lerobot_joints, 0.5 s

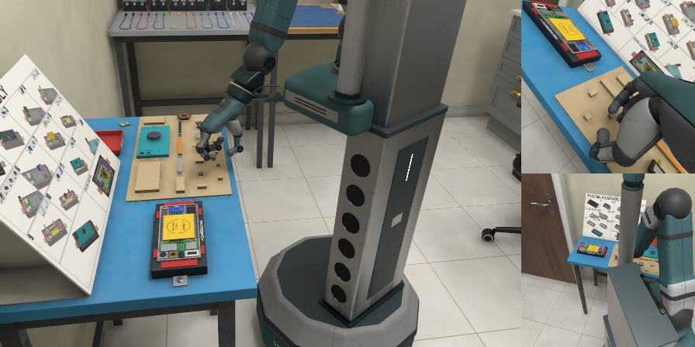R joints -89 23 135 -16 13, 47 454 41, -13 3 -99, 20 98 0, 15, tips 17 25 106, 17 68 107, 6 43 75. Torso joints 600. Base. Camera -665 953 542, 64 -56 -53, -64 -77 3
{"j1.pos": -88.8, "j2.pos": 23.0, "j3.pos": 135.1, "j4.pos": -15.7, "j5.pos": 12.9, "grip.pos": 16, "thumb_x.pos": 16.7, "thumb_y.pos": 25.4, "thumb_z.pos": 106.3, "index_x.pos": 17.2, "index_y.pos": 68.4, "index_z.pos": 107.4, "middle_x.pos": 6.2, "middle_y.pos": 43.3, "middle_z.pos": 74.8, "t1.pos": 599.6, "forward.pos": 0.0, "left.pos": 0.0, "turn_left.pos": 0.0}

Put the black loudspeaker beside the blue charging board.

{"j1.pos": -88.7, "j2.pos": 23.0, "j3.pos": 135.2, "j4.pos": -15.8, "j5.pos": 12.8, "grip.pos": 16, "thumb_x.pos": 16.8, "thumb_y.pos": 25.3, "thumb_z.pos": 106.2, "index_x.pos": 17.2, "index_y.pos": 68.5, "index_z.pos": 107.5, "middle_x.pos": 6.4, "middle_y.pos": 43.4, "middle_z.pos": 74.6, "t1.pos": 599.6, "forward.pos": -17.8, "left.pos": 2.2, "turn_left.pos": -14.4}
